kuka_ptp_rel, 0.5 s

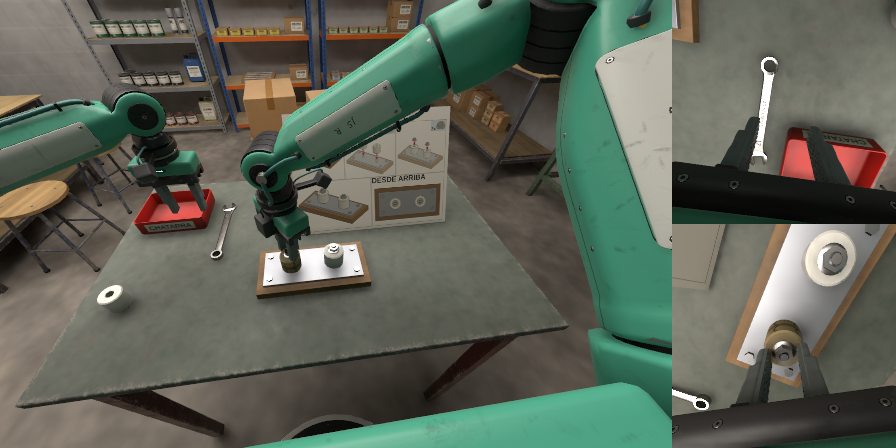R joints 126 5 -123 105 -57 57 134, 482 45 88, 0 0 -100, -82 -58 0, 27. L joints 98 48 -89 99 96 -96 51, 602 262 130, 0 -1 -100, 1 100 -1, 50. Torso joints 560. Base. Camera 136 -9 494, 70 -10 -70, -13 -99 0

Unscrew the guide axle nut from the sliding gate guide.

R: GRIP(0.0)
